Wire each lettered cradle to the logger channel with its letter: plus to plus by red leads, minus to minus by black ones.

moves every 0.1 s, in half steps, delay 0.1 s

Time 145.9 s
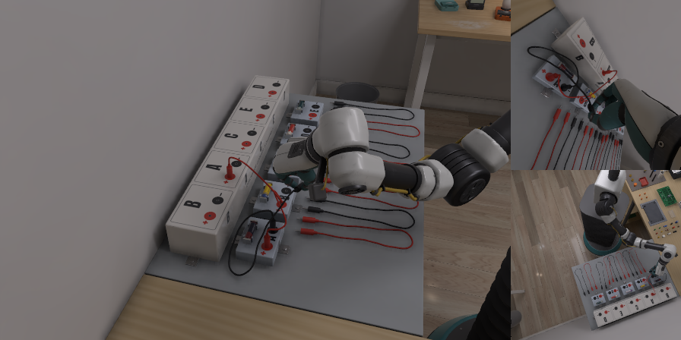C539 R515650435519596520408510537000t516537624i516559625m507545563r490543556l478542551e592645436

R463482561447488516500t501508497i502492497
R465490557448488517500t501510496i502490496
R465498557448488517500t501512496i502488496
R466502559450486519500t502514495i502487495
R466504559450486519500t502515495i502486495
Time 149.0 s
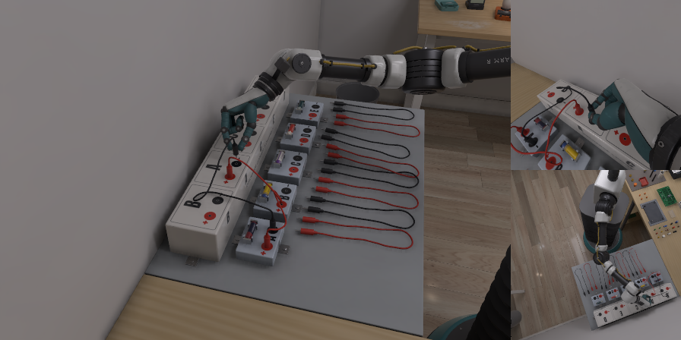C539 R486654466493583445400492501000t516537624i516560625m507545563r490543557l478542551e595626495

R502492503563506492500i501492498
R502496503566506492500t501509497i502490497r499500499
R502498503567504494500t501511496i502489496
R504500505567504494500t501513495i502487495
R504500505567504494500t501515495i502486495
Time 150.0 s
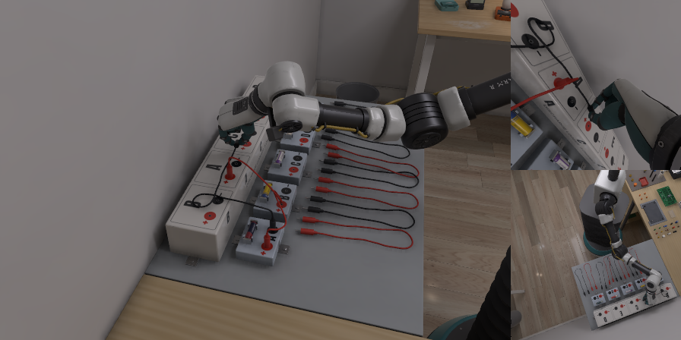C539 R486658474502585553400499504000t515538624i517559625m507545562r489543556l478541551e586637457

R504526502535498497500
R504516502514500499500t502513495i501488496
R504506502t502508497i500493498
R504500499t501506498i499495498
Ri500494498m500500501
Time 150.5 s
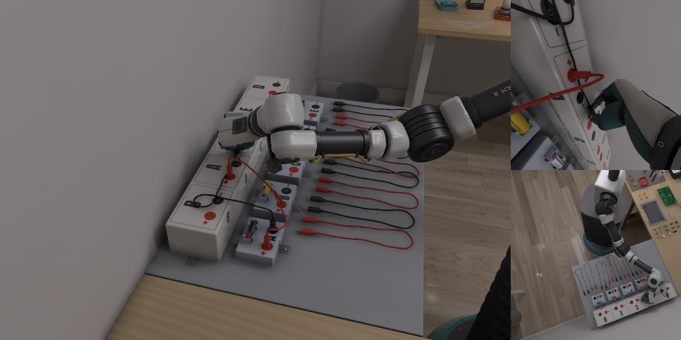C539 R486662474502578562400500504000t515537624i516559625m507545562r489543556l478541551e587639452

Rt501507498
hold
R503496500t501505499i500495499m500500501r500500501l501500501
R503498500503500500500t501503499i500497499m499500502r500499502l501500502
R503498500507500500500m499500503r500499503l501499503
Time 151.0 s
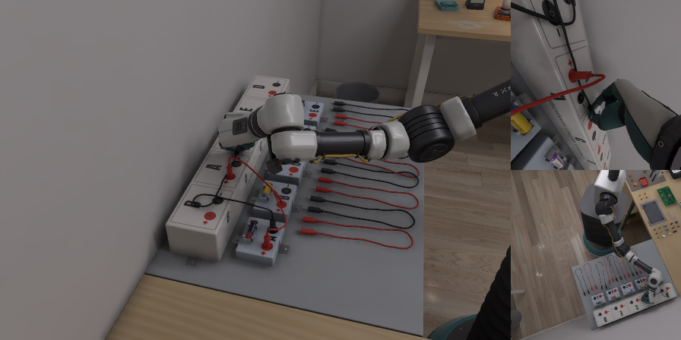C539 R486662474502578563400500504000t516537624i516560625m506544564r490542558l478541552e587639452

R503500498512500499500m500499503
R502500496513500501500m500499503r500499502
R504502495514500499500
R503502498513500501500
R503502498509500499500
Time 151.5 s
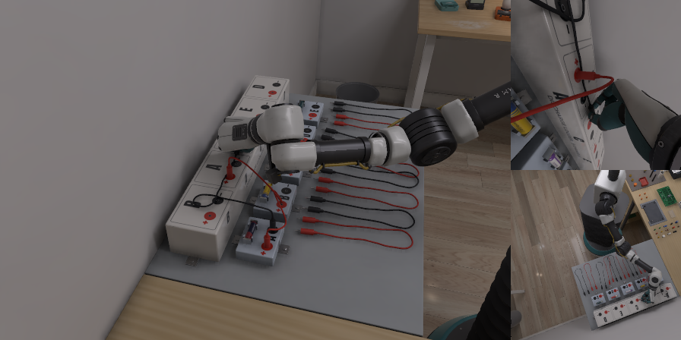C539 R486663474503570571400500504000t515537624i516560625m506543567r490541560l479540554e587640449

R504502499504500499500
hold
hold
Rt501503500m500500501r500500501l500500501
hold
hold
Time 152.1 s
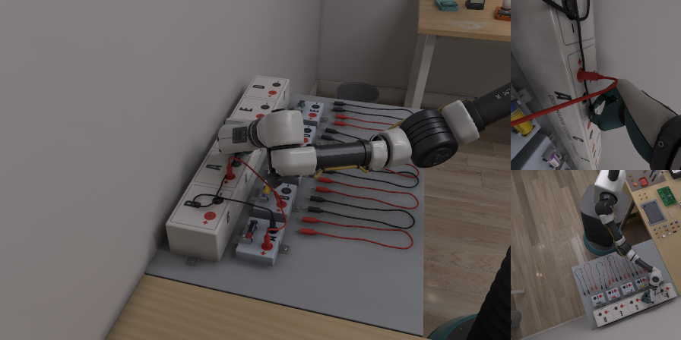C539 R486663474503569572400500504000t515537624i516560625m506543568r490541561l478540555e587640449

Rt501507497i501493498
Rt502513495i502487496m500501499r500500499l501500499
Rt502516494i503483495m500501498r500501497l501501498
Ri503483494m500500497
Rm500500497r500501497l500501498
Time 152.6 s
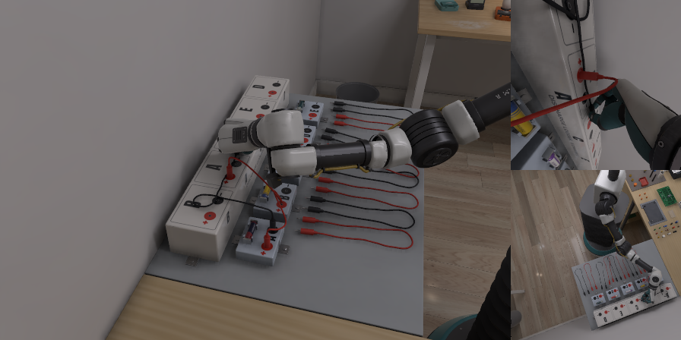C539 R486663474503569572400500504000t515538623i516559625m506544566r490542559l479541553e587640449

R503502500497500500500m500500497l500501498
Rm500501498r500501498
hold
R504502499
R504496499
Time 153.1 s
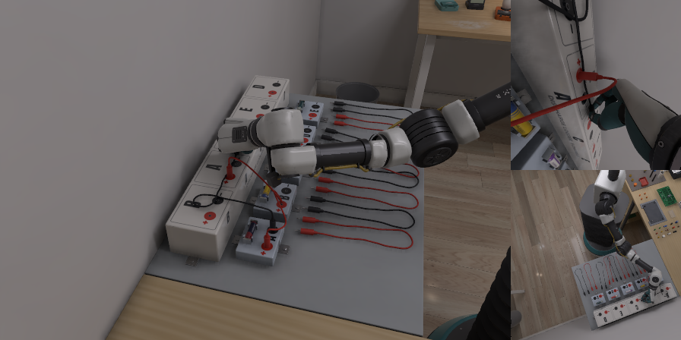C539 R486663474503570571400500504000t515538624i516559625m507545563r490543556l478542551e587639449

R504488499
R504476499491500501500
R503462498475500503500t502510497i501490497m500500499r500500499
R503458498458500503500t502506498i501494498
R505466496445498502500t502507498i501493498
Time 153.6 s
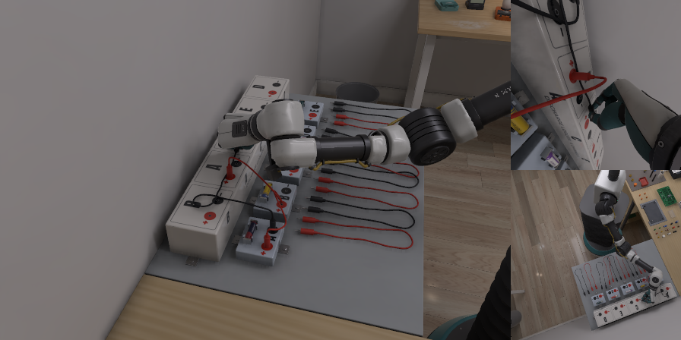C539 R486658473502581559400499504000t516537624i516559625m507545563r490543556l478542551e586638453

R505476496439498504500
R503482498436498504500
R502486496435498505500t501510497i501491497
R504490495435498505500t501511496i502489496
R504492495435496505500t501513496i502488496
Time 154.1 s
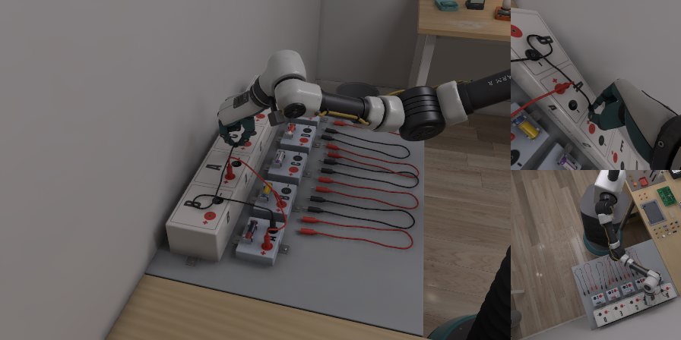C539 R486655470497600508400497503000t516537624i516559625m507545562r490543556l478542551e587634472

R505494496435496505500t501514495i502486495
R505496496436496507500t502516494i503485494
R504496495434496508500
R504496495434496508500t502516494i503484494
R503498498434496508500
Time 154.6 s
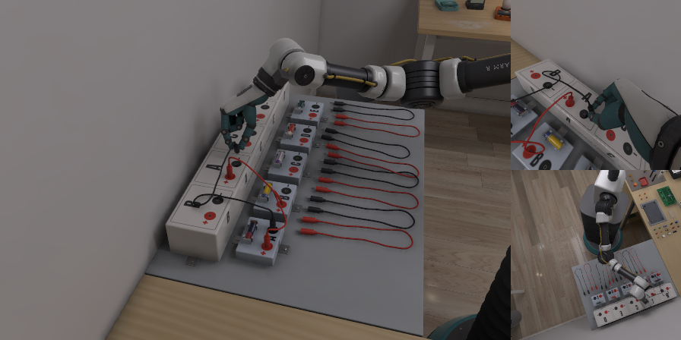C539 R486655467493588452400493501000t516538624i517559625m507545562r490543556l478542551e594627492

R502502499444496508500
R502504499460498506500
R502504499478500504500t502514495i502487496
Rt501509497i500492498
Rt501507498i500493498
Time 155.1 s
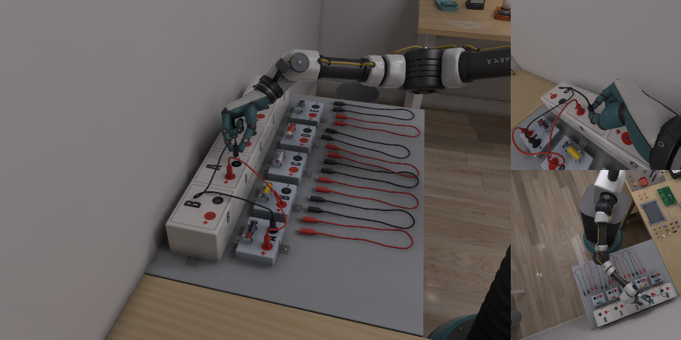C539 R486655466491569428401489502000t516538624i517559626m507545562r490543556l478542551e595625495

Rm500500501
hold
Rr500500501
R504496499
R506502501497500502500
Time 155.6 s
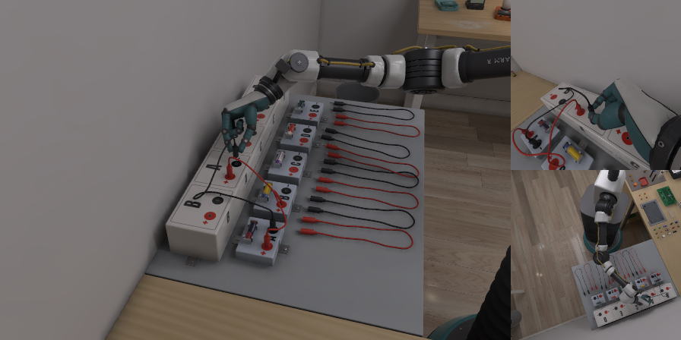C539 R486655466491569428401489502000t516537624i516559626m507545563r490543557l478542551e595625495

R507506503494500505500
R505508504
R504506499498500504500
R503504498
R504502499500500500500
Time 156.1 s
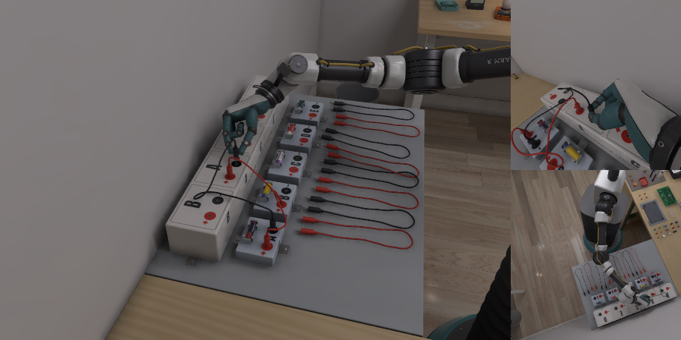C539 R486658466489566426401486502000t516537624i516559626m507545563r490543557l478542551e596626495

R504498499
hold
hold
hold
R501496502500494500500t501509497i502491497r500500499
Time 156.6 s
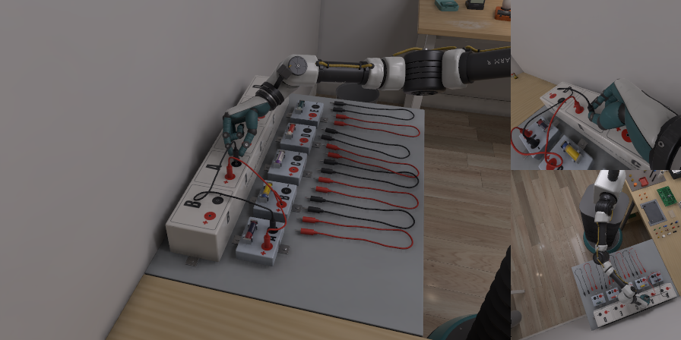C539 R486658466490566426401487502000t516537624i516559626m507545563r490543557l478542551e596626495

R501498502497486500500
R500498500497484500500t501510497
R502498496499486498500i501491497
R505496496500500500500m500500499
R509496496500514500500
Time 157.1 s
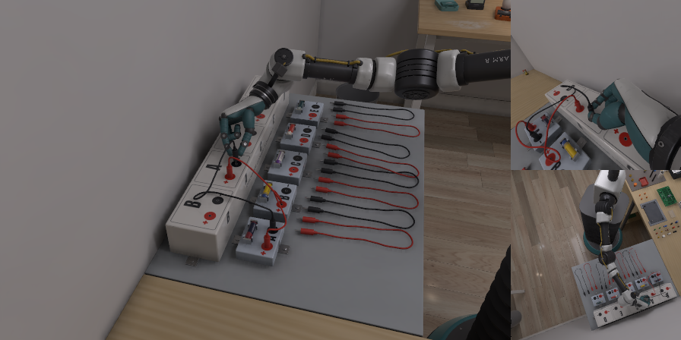C539 R485659466496565424401487495000t517538624i516559625m507545563r490543556l478542551e590624488

R513498501500524500500t500511497i502489497
R512498499500532500500t500513496i502487496
R510498497500534500500t500515495i502485495
R508498494500514500500t500516493i502483493
R502498496500488500500t501518492i503481492
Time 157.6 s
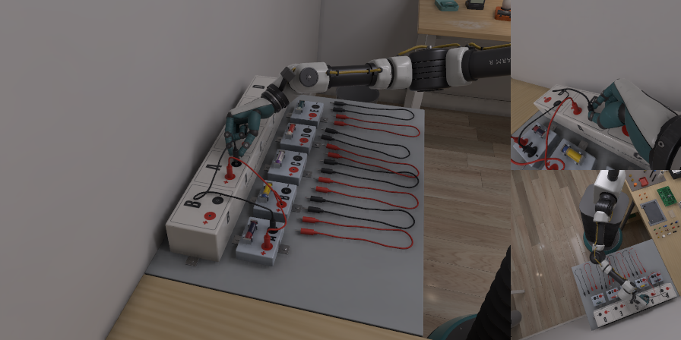C539 R487659466482566427402488513000t516544622i517553624m507545562r490543556l478542551e601627500

R498496497498478501500t501514494i503485493
R499494496498482501500t502514494i503484493
R502496496500490500500t499498502i499501502m499499512r500497510l501497509
Ri499501502
Rt499499502i499499501
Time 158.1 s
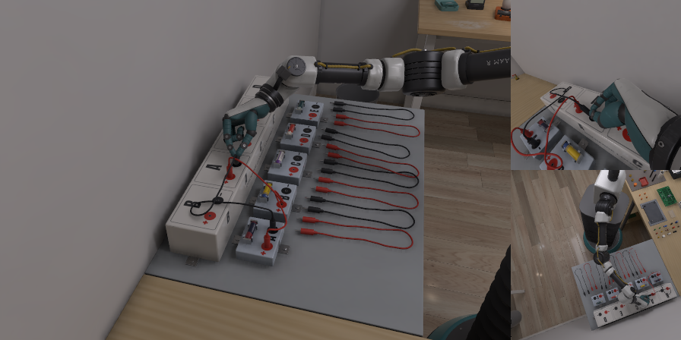C539 R486659466490565425401488502000t515541624i516555626m506543571r490540563l479539558e595626494

Rt500501500i501496499l500500502
Rt501510497i502489496m500500499r500501499l500500499
Rt502518492i503481492m501500497r500500497l500500497
Rt501511496i502489496l501500497
Rt500503499i499497499m500500497r500500497
R504494499t500500499i498499499
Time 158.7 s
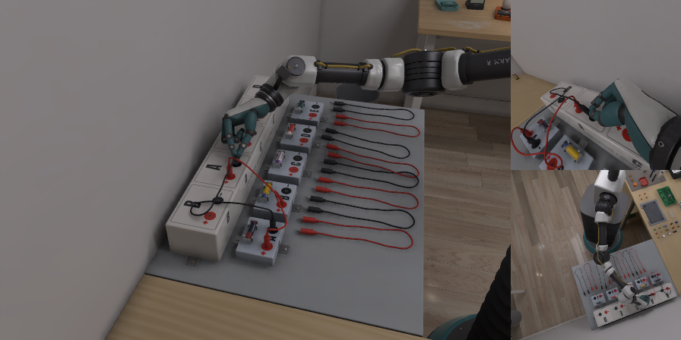C539 R486659466490565425401488502000t515542624i518552625m507544571r490540563l479539557e595626494

R504490499t500494500i499505500m500500501r500500501l500500501
R504486499499500498500t500489500i498511500m500500503r500500502l500500502
R504482499498500497500t500487500i498512500m500500504r500501503l500500503
R503480498495498494500r500500502
R504480495496498491500t500495500i499504500r500500502l500500501
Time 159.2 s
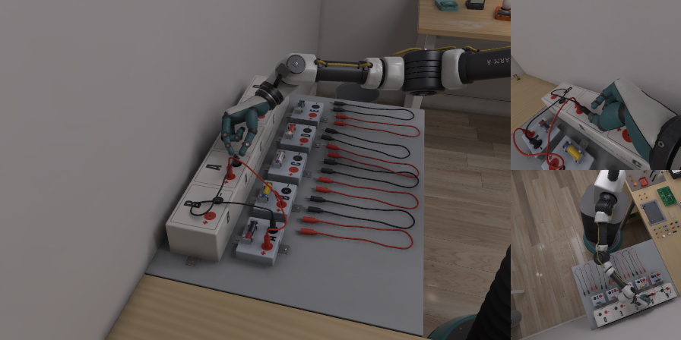C539 R486657466492564424400490502009t515530624i516564625m506544574r490541565l479539559e595625494

R504484485496498491500
R504490475495498489500
R503496470494498492500t500501500
R501498474495498494500
R504500482496498495500
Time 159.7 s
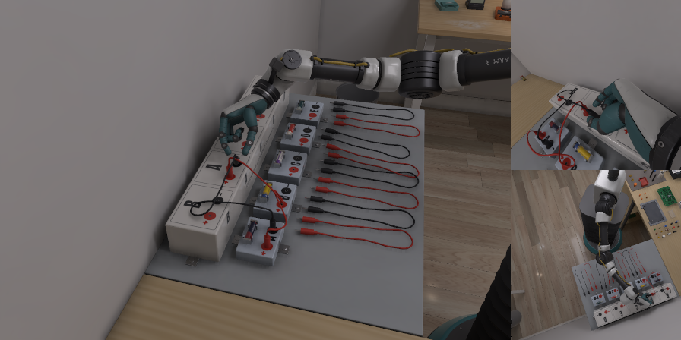C539 R486655461498561421400498501011t515528624i515565625m506544574r490540566l479539559e592626490

R503500488
hold
R505496496
hold
hold
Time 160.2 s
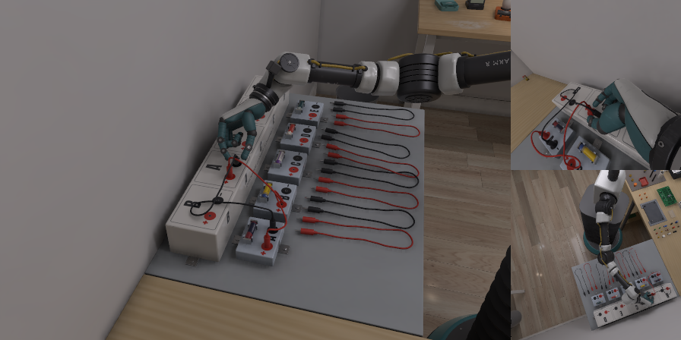C539 R486656459500560420400500500010t515529624i515565625m506544574r490540566l479539559e591626488

hold
Rt500503500i500496500
hold
hold
Rt500503500i500496500
Ri500496500
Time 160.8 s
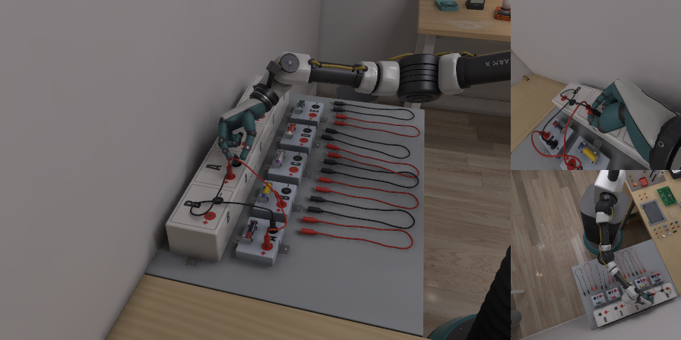C539 R486656459500560420400500500005t515532624i515561625m506544574r490540566l479539559e591626488

Rt500503500
Rt500503500i501496500
Ri501496500
Rt500503500i501496500
Rt500503500i500495500
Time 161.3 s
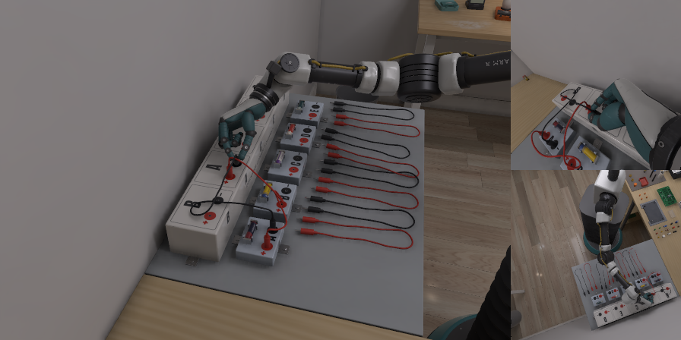C539 R486656459500560420400500500000t515535624i517556626m506544574r490540566l479539559e591626488

Rt500499500i500498499
Rt500504499i501494498m500500499r500500499l500500499
Ri501495497m500500497r500500497l500500497
Rt501508498i501495498
Rt501509498i501494498m500500497r500500497
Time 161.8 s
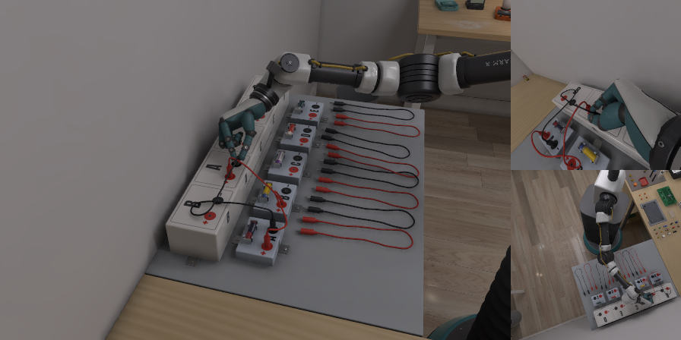C539 R486656459500560420400500500000t515535624i517553626m506544572r490540564l479539557e591626488

Rm500500497r500500497l500501498
Ri501492498m500500497
Rt500508498m500500497r500501498l500501498
Ri501491497m500500497r499501498l500501498
hold
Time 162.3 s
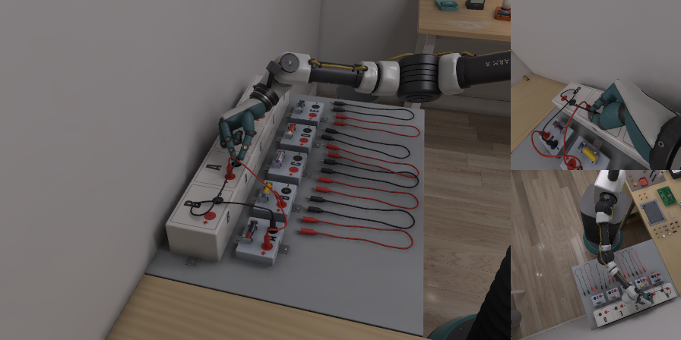C539 R486656459500560420400500500000t515536625i517552626m506544567r490541560l478540554e591626488

Rm500501498r500501498
Rt501509497r500501498l500500499
R506494501502502499500
R505492504504504499500t501510497m500500499
R506488508508504501500i502491497l501501499
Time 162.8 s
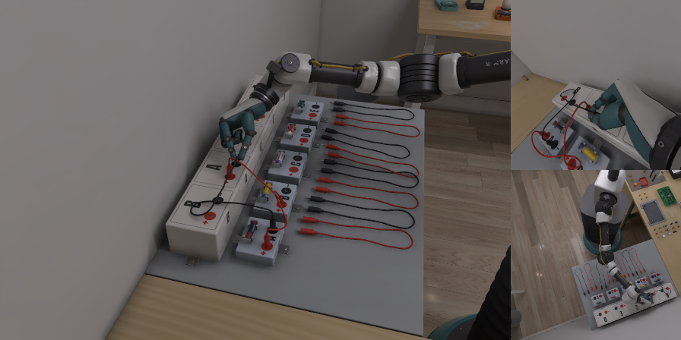C539 R486656459499561421400500501000t515538624i517551625m506545565r490542558l478541553e592626489

R505488511508504501500r500501499
R505488514510506500500m500500499
R504490512510506500500t501508498i501492497r500501499l500500499
R504490512510506500500t501509497i501490496m500500499r500500499
R503492510507506500500t501510497i501489496m500501499
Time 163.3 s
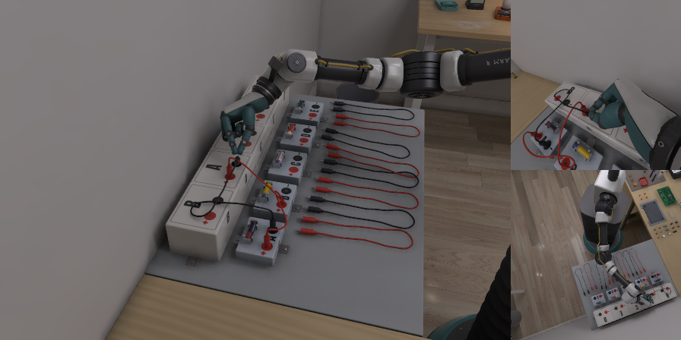C539 R486654463495568427400500506000t515540624i517550625m506545564r490543557l478542552e594626493

R504494509507506500500
R505494506
R505496504504502499500t501509498i501493498m500500498r500501498l500501499
Rt501505499i501498499m500499500r499500500l501500500
Rt500504499i500499500m500499503r500499502l501499502
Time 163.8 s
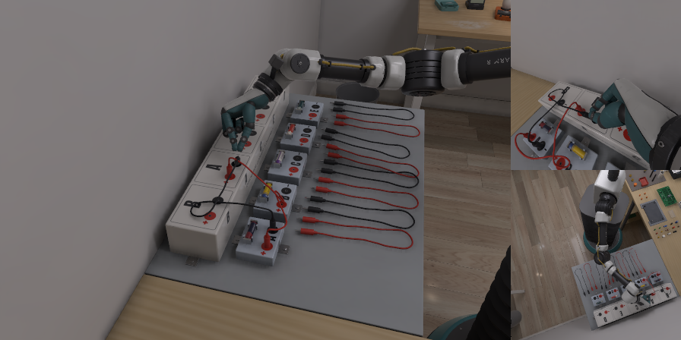C539 R486654465494571430400500509000t515539625i517549625m506545563r490543556l478542551e595626494

Rt500503499i500501500m500499506r500498505l501498504
Ri500501500m500499507r500498506l500498505
Ri501500500l500499504
Rm500500503r500500503
Rm500500502r500500502l501500502
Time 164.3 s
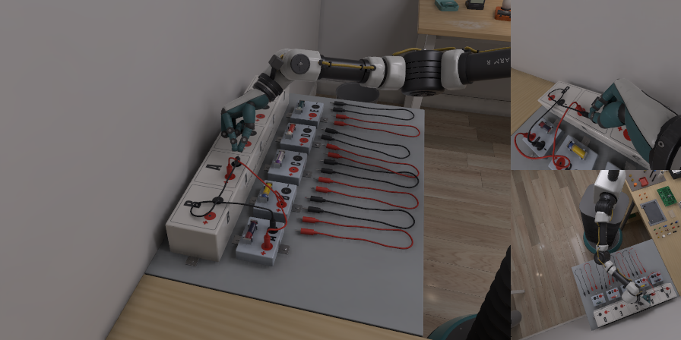C539 R486654465494571430400500509000t515538625i518550625m506544571r490541564l479539558e595626494

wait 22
Ri500501500
hold
Rt500503499
hold
hold
hold
hold
hold
hold
hold
hold
hold
hold
hold
hold
hold
hold
hold
Rt500503499
Rt500499499i499505501
Rt500493499i498512501m500500502r500500501l500500501
Rt500489499i498518501m500500503r500500502l500500502
Rt500490500i498515500
Ri499508499
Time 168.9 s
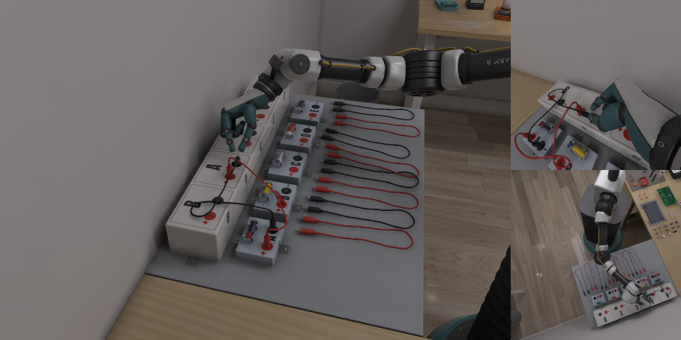C539 R486654465494571430400500509010t514529624i516564626m506544574r490541565l479539559e595626494

Rt500498501
hold
Rt500501500i499501500
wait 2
R504494495497496500500
R506494488493492500500
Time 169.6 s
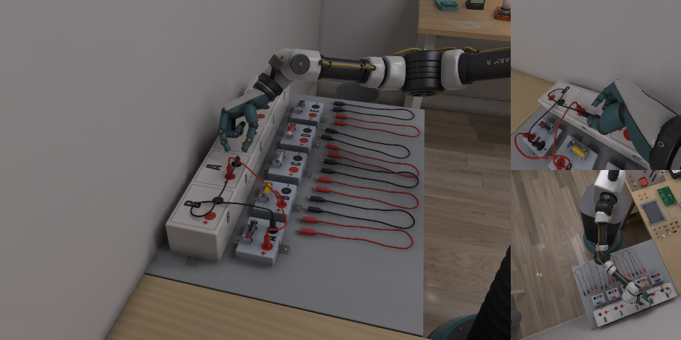C539 R486654465494571430400500509012t514528624i515567625m506544574r490541566l479539560e594626493

R506496481491490501500
R507500475490488500500t501501500
R507504475490486500500
R506506478488486501500
R506506484491488501500
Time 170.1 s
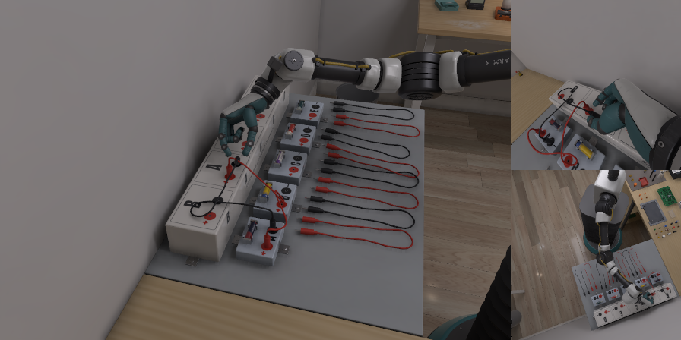C539 R487655460502565424400501498011t515529624i515567625m506544574r490541566l479539560e591626488

R506504491494492502500
R505500494
R506498498
hold
hold
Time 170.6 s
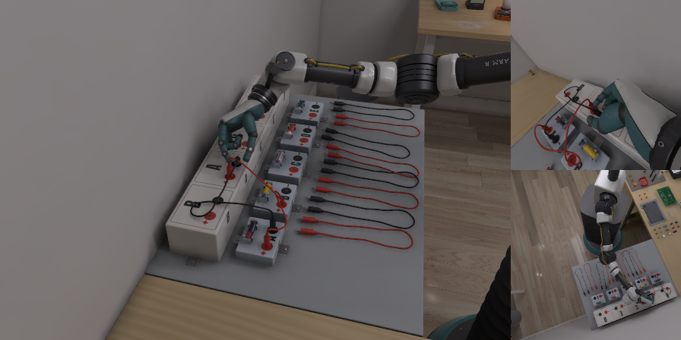C539 R487657458505562421400500493011t515529624i515567625m506544574r490541566l479539560e589625486

hold
Rt500503500i500497500
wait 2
Rt499503500i500497500
Ri500497500
Rt500503500
Rt500503500i500497500
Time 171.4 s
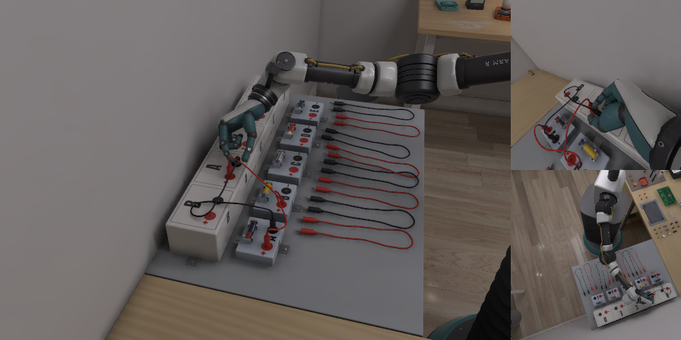C539 R487657458505562421400500493004t515534624i515562626m506544574r490541566l479539560e589625486

Rt500503500i500497500
Rt500503500i501497500
Rt500503500i501496500
Rt500503500
Rt500503500i500496500
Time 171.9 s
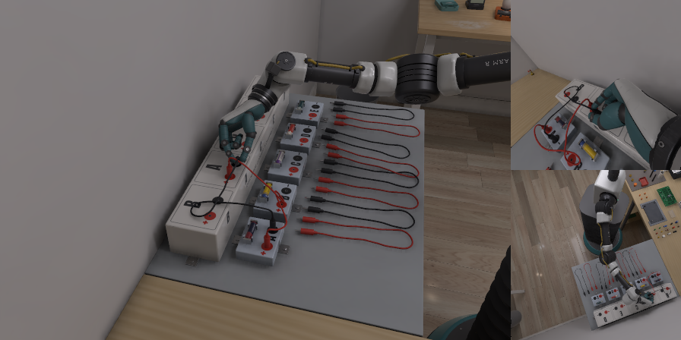C539 R487657458505562421400500493000t515537624i516558626m506544574r490541566l479539560e589625486

Rt500498500i500496500
Rt500502499i500496498m500500499l500500499
Rt501504499i501495498m500500497r500500498l500500498
Rt501506498i501497498r500500497l500500497
Ri501496499m500500497
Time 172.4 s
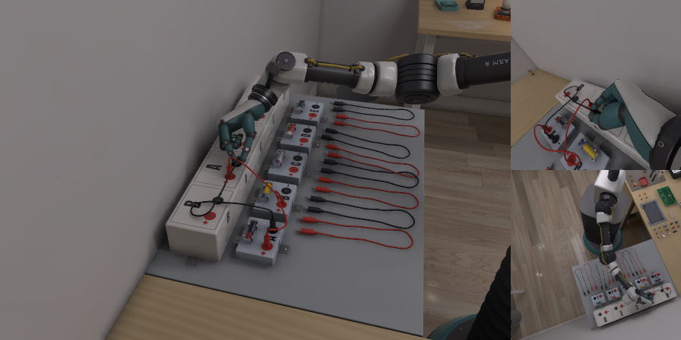C539 R487657458505562421400500493000t515538624i516555625m506544572r490541564l478539558e589625486

Rt500505499i500495499m500500497r500500497l501500498
Rt500505499m500500497r500500497l501501498
Ri501494498m500500497l501501498
Rt501506499i501494498m500500497r500501498l500501498
Rt501506498r500501498l500500498
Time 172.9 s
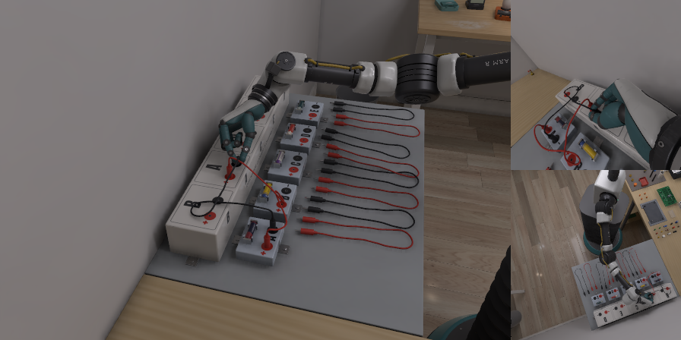C539 R487657458505562421400500493000t515538624i516554625m506544568r490541561l479540555e589625486

Ri501494498m500500498l500500498
Rt501507498i501493498r500501498
Rm500501498l500501499
hold
Rt501508498
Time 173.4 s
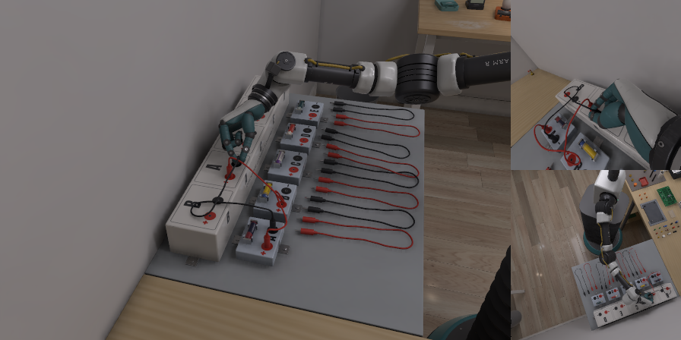C539 R487657458505562421400500493000t515539624i516554626m506545565r490542558l478541553e589625486

Ri501492497m500500499r499501499l500500499
hold
Rt501509497i502491497m500500499
Rm500500499r500500499
hold
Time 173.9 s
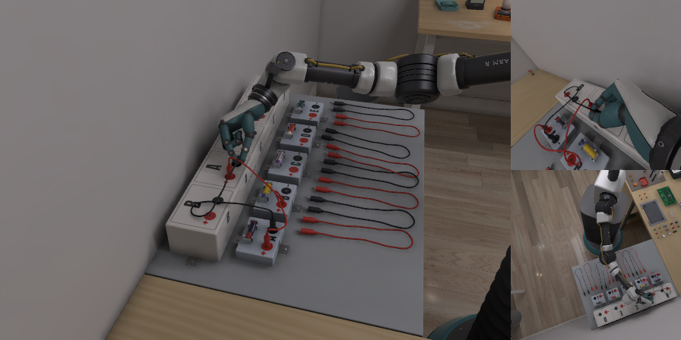C539 R487657458505562421400500493000t515539624i517554625m506545564r490543557l478541552e589625486

R504492502t501509497i501491497m500500499l500501499
R504490505503502500500
R503488508503506500500t501509497
R503488510504506499500t501510497
R502488513504506499500
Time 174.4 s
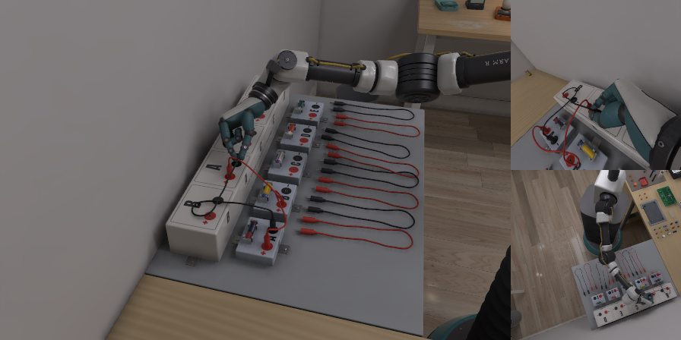C539 R486655460503563423400500496000t515539624i517554626m506545563r490543556l478542551e590625488

R499488513506508501500
R501490512506508501500
R502492513504506499500
R502492513503506500500
R501496512503506500500
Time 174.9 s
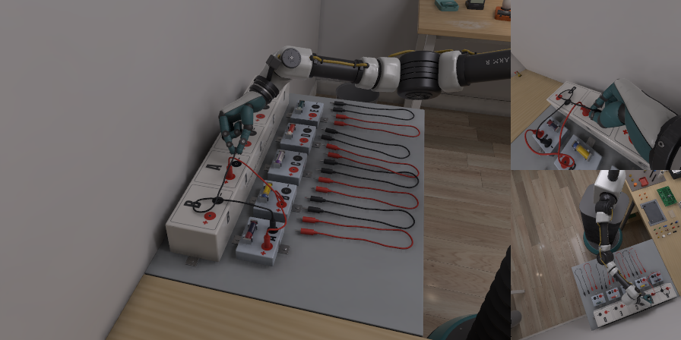C539 R485654464498566425400500503000t515540624i517554626m506545563r490543556l478542551e592625490

hold
hold
hold
R505492496490504497500
R505490494481508494500
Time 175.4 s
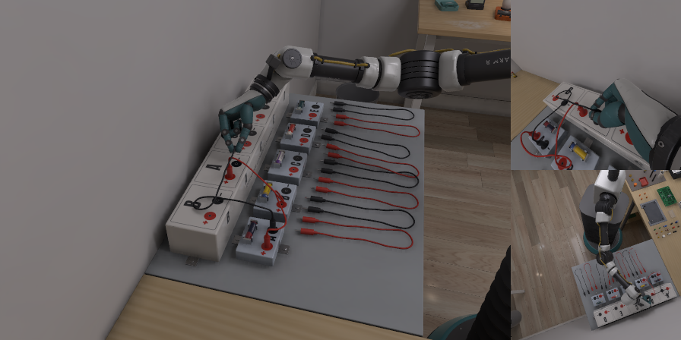C539 R485654464497564423400502505000t515540624i517554626m506545563r490543556l478542551e592625491

R505492494470512492500
R505494494463514490500
R505498494460514489500
R504500492462514488500
R505502494471512491500
